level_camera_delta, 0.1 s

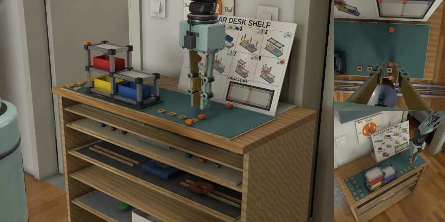R 100 484 1552, -1 100 1, 66 1 -75, 28. Camera 558, 0 32 95, 100 1 0

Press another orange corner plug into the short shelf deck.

R507513495499500498500
